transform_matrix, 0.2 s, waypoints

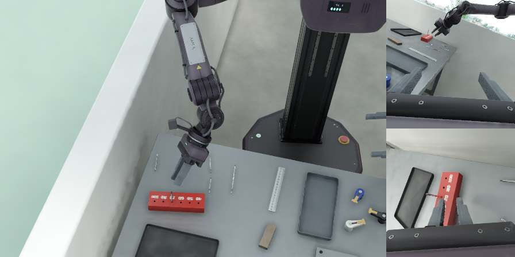R 598 -484 66, 55 -41 -73, -84 -30 -46, 22. L 438 79 111, 3 -99 -11, -97 -6 25, 110. Camera 1531 -391 1437, -63 -3 -77, -6 100 1
right matrix: 0.033 -0.837 0.546 0.598 -0.860 -0.302 -0.411 -0.484 0.509 -0.456 -0.730 0.066; gripper: 0.022
left matrix: 0.255 -0.966 0.035 0.438 -0.096 -0.061 -0.994 0.079 0.962 0.251 -0.108 0.111; gripper: 0.110

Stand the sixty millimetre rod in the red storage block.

right matrix: -0.196 -0.837 0.511 0.580 -0.931 -0.004 -0.365 -0.489 0.307 -0.547 -0.778 0.066; gripper: 0.024
left matrix: 0.255 -0.966 0.035 0.438 -0.096 -0.061 -0.994 0.079 0.962 0.250 -0.108 0.111
